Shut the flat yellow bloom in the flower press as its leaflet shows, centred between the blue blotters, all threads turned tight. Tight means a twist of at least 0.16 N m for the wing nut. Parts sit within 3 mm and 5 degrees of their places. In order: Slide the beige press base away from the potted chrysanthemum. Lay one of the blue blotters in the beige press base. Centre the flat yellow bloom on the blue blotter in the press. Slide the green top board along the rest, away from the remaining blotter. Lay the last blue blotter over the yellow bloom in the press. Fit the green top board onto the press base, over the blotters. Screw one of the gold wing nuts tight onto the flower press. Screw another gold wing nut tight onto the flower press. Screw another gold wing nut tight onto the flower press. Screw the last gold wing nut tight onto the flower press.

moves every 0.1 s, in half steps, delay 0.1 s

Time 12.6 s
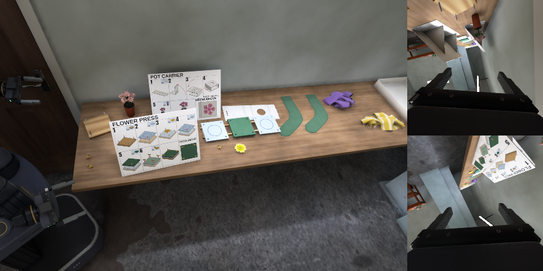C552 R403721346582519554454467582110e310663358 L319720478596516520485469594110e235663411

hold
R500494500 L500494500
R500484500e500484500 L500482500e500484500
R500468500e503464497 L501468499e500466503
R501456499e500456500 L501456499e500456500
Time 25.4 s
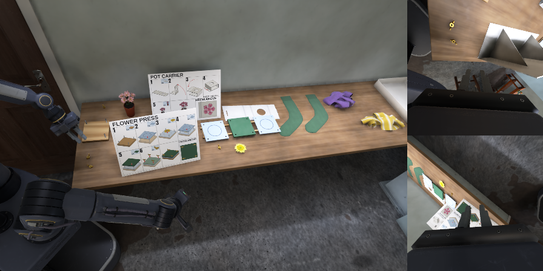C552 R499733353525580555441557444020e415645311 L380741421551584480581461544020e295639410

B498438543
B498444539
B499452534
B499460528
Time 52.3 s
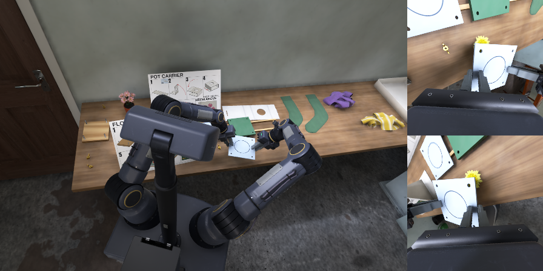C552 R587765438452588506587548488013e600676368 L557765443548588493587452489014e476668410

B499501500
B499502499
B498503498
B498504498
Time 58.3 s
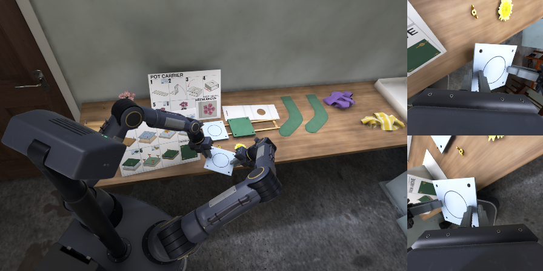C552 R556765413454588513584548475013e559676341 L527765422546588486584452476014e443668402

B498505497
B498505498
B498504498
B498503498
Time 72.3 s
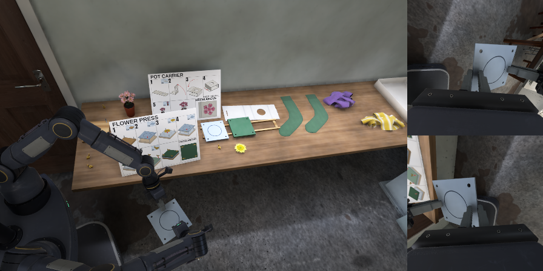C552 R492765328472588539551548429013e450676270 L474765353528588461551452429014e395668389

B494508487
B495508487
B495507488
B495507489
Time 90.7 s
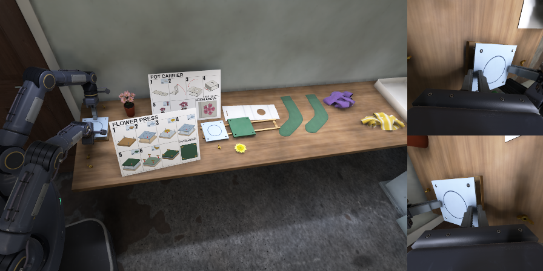C552 R371781457492588547514548413011e379685364 L366780488507588453515452414012e342682456

R500508500 L500510494
R503506499 L500510494
R503506499 L501510492
R501506498 L500510494
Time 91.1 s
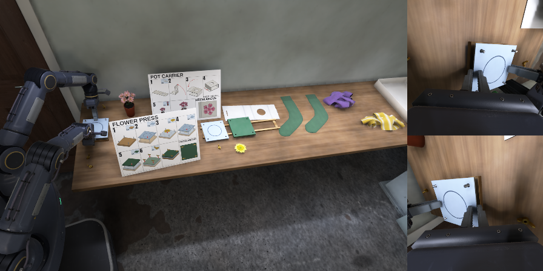C552 R371783457492588547514548413011e379686365 L367783488508588453515452413012e342683456

R501504498 L500508494
R501502498 L500506494
hold
hold
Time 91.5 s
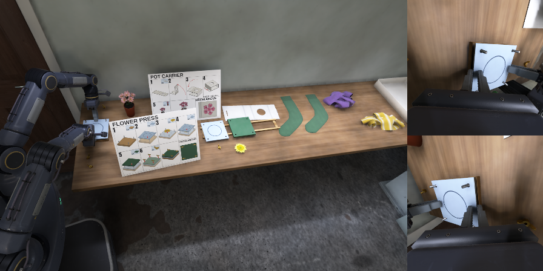C552 R371785457492588547514548413011e379687365 L366784488507588453515452414012e342685457

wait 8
R501496498500500500509 L500500494500500500509
hold
hold
R503496499502500501500
R501498496
hold
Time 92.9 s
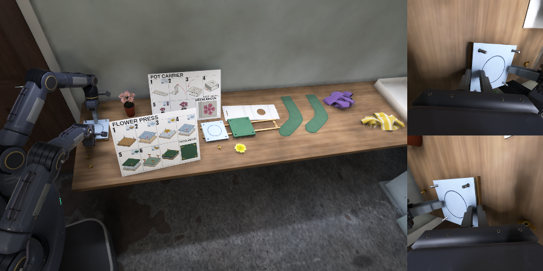C552 R371784457491588547514548413010e379688365 L367785488507588453515452413021e342685457

hold
hold
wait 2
R500498494 L500496500
R501496492 L499496504
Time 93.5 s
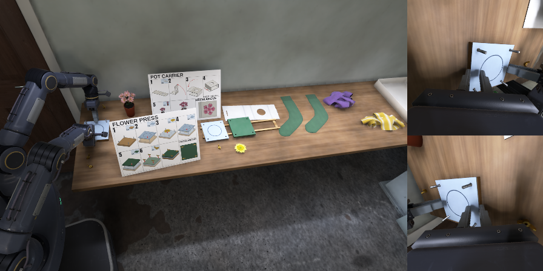C552 R371784457491588548514548413020e379687365 L367785488507588453515452414021e342685457

R501492490 L499490504
R502486484 L497480503
R505476474 L496464499502504501540
R510464467 L498448489504510499540
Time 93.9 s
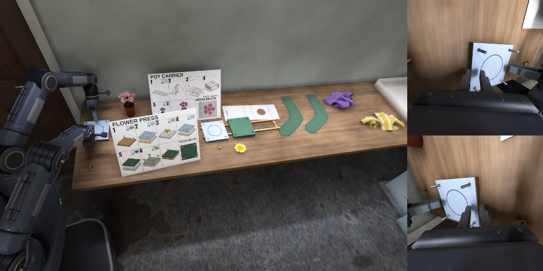C552 R371783455491588548514548413020e380685364 L367783489507588453515452414021e342684457

R517464453 L498434470509518499540
R529468436 L496426452513530498540
R540476423 L498426434518540498540
R546482419 L501432420518544498540
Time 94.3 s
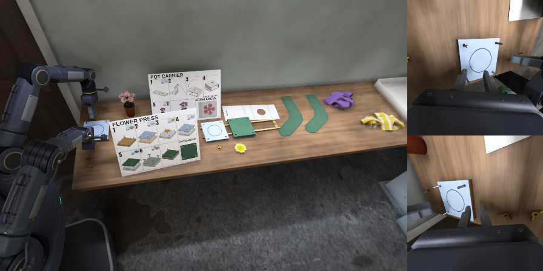C552 R376776445492587548514549414020e384674357 L366770484502591458502458409045e341670449

R550484414 L505440410518546498527
R551486412 L508450405516548497500
R549488411 L512462402514548497500
R551488412 L518470398514548497500
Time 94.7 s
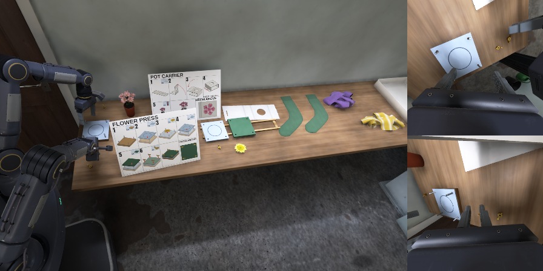C552 R387773427491587548514549414020e394664345 L367757465491596472469471409086e335651433

R551490412 L521480395514548497500
R553492411 L523486396512548496500
R553492411 L527492395512548496500
R550492414 L529498396513546494500
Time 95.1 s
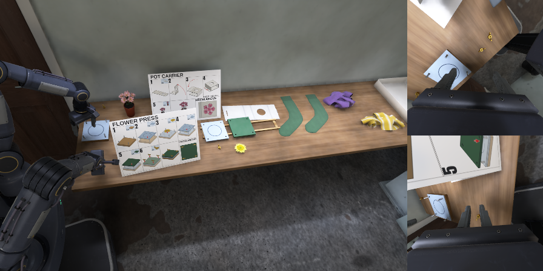C552 R398771408492587548514549414020e405659330 L372752443487598487437481424086e329643420

R553494413 L531504396513548494500
R553494413e549500411 L535508398513548494500
R553496413 L536510400513546492500
R553496413 L538512399513546492500
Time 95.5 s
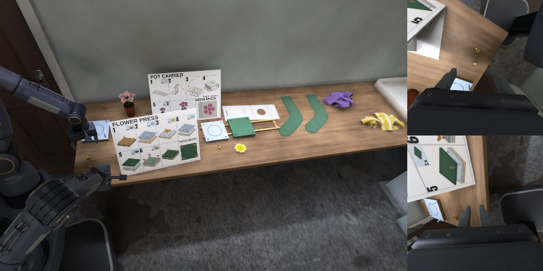C552 R410769389492587548514549414020e415657312 L379753421489599502414491451086e329640416

R550496414 L540514402515548493500
R553498413 L544518401518548492500
R554500413 L546518402518548492500e586504456
R552500415 L549518405518548492500
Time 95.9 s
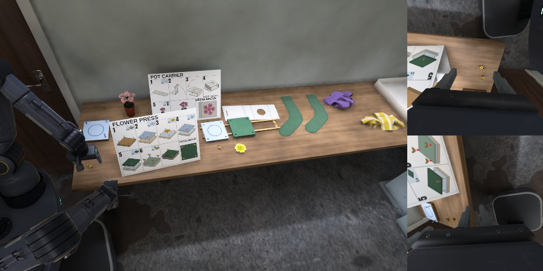C552 R422769370492587548514548414020e422658291 L388757399498598517401501484086e342641412

R552500415 L551518406520546490500
R552500415 L553518406523546489500
R552502415 L556516410525546490500
R552502415 L559514413527546489500
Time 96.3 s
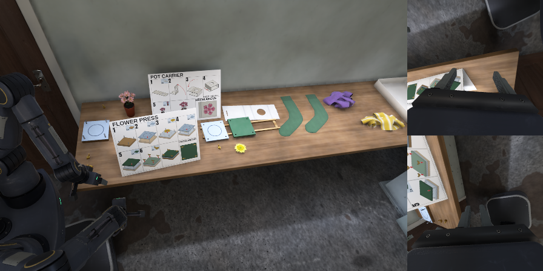C552 R434769351491587548514548414020e423661271 L400761378513594531403507521086e362643396

R552504415 L563512412530546487500
R551504416e488524434 L565510415532544488500
R546504425 L561508424529540489500
R537502439 L553504440525532490500
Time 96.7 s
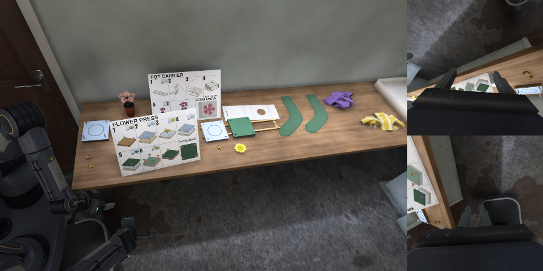C552 R446770332491587548514548414020e420666255 L414764358534583544416505555086e375651373

R522500461 L536500464518520492500
R511500483 L517498483508510494500
R502500494 L506498494503504497500
hold
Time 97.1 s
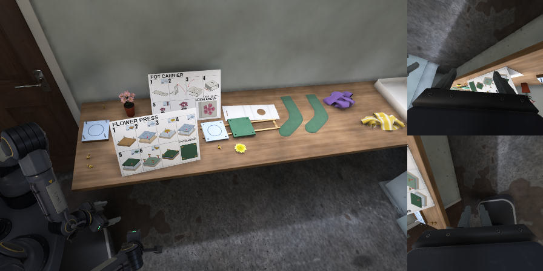C552 R452771322491587548514548414020e418668250 L423765349546575548427500568086e378656361

R498498499
hold
hold
hold
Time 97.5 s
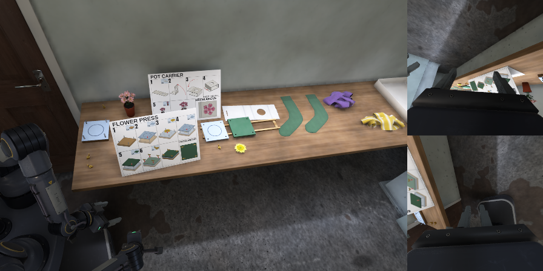C552 R452771322491588548514548414020e418668249 L423765348546574548427500569086e378656361

B500499501
B504495508
B510487520
B517477535
B524469547
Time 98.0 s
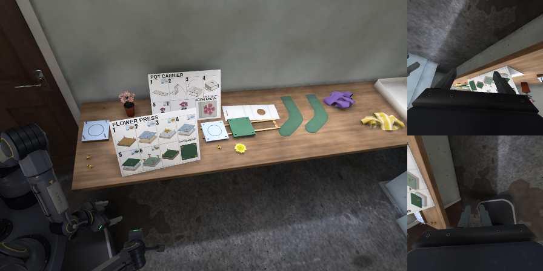C552 R455770324490588547516548414020e423668250 L425764350545574550425501567086e380656360

B529462558
B534457567
B536456570
B536456571
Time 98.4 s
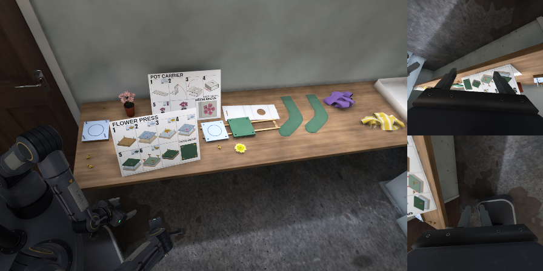C552 R472770336482588545531548418020e453668258 L438765356536574557415501553086e392656359

B535456570
B532459565
L496498499 B529464557
B524470547
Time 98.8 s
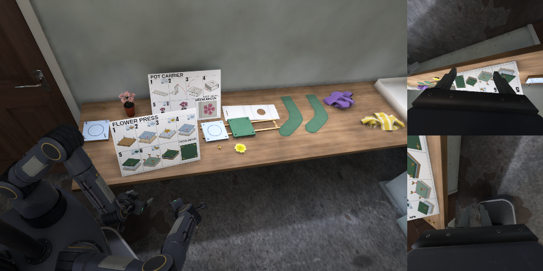C552 R489771356473588540547548426020e487668275 L452765368523574563406500534086e406656361

B516478533
B509487520
B504495507
B503496503
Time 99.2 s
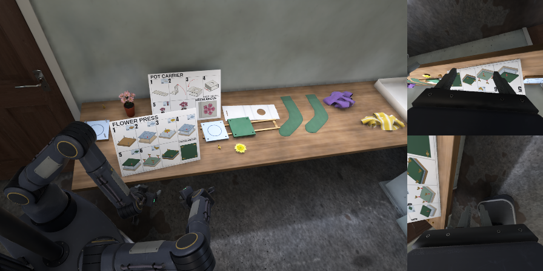C552 R497771367469588537555548432020e503668287 L458765375516574565403500523086e413656363

B506492505
B512486508
R503502500 B516480511
B520475514
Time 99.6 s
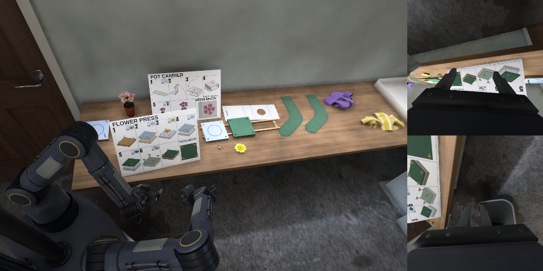C552 R500770369468588536556548433020e508668289 L461765376515574565402501522086e417656364

B524471517
B528466520
B531463522
B534459525
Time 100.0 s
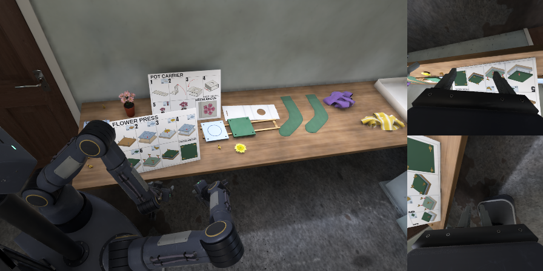C552 R513771375466588535559548436020e525668296 L474765381512574566401501517086e430656366

B536456526
B540453528
B543450530
B544448531
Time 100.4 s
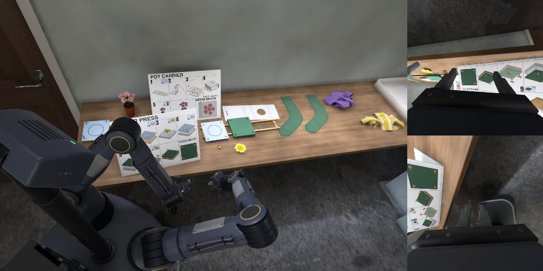C552 R532771386464588532564548441020e551668308 L493765389506574567400501509086e450656371

B544447531
B546445533
B547445533
B547445533
